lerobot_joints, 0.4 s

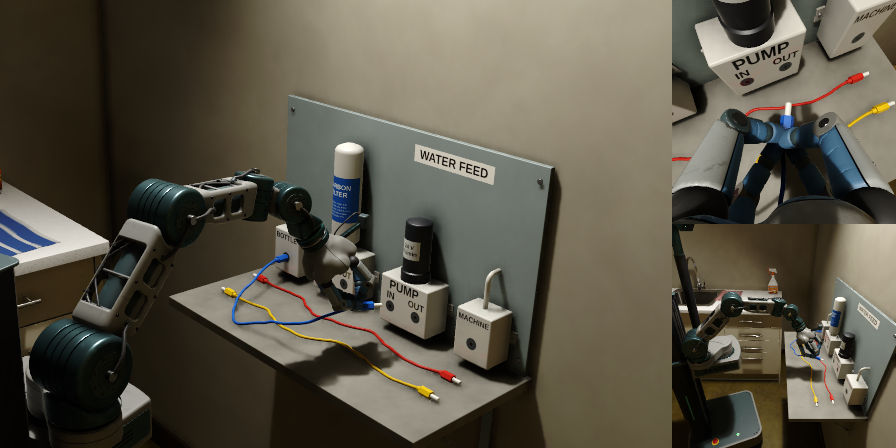R joints 128 -122 38 69 28 40 148, 525 -316 962, 42 -40 -82, -91 -12 -40, 4, tips 0 -11 150, 3 0 147, 0 12 152, -11 0 152. Torso joints 525. Base. Camera -915 -981 1698, 84 42 -34, 46 -89 4
{"j1.pos": 127.9, "j2.pos": -122.2, "j3.pos": 37.6, "j4.pos": 69.4, "j5.pos": 28.0, "j6.pos": 40.5, "j7.pos": 148.1, "grip.pos": 2, "thumb_x.pos": 0.0, "thumb_y.pos": -10.7, "thumb_z.pos": 150.4, "index_x.pos": 3.3, "index_y.pos": 0.0, "index_z.pos": 146.9, "middle_x.pos": 0.0, "middle_y.pos": 12.3, "middle_z.pos": 152.3, "ring_x.pos": -10.7, "ring_y.pos": 0.0, "ring_z.pos": 151.8, "t1.pos": 524.7, "forward.pos": 0.0, "left.pos": 0.0, "turn_left.pos": 0.0}

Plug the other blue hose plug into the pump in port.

{"j1.pos": 125.0, "j2.pos": -112.1, "j3.pos": 41.5, "j4.pos": 66.9, "j5.pos": 7.3, "j6.pos": 38.1, "j7.pos": 138.5, "grip.pos": 0, "thumb_x.pos": 0.0, "thumb_y.pos": 14.3, "thumb_z.pos": 131.2, "index_x.pos": -28.1, "index_y.pos": 0.0, "index_z.pos": 115.4, "middle_x.pos": 0.0, "middle_y.pos": -29.7, "middle_z.pos": 110.8, "ring_x.pos": 29.3, "ring_y.pos": 0.0, "ring_z.pos": 111.2, "t1.pos": 525.3, "forward.pos": -0.1, "left.pos": 0.0, "turn_left.pos": 0.0}
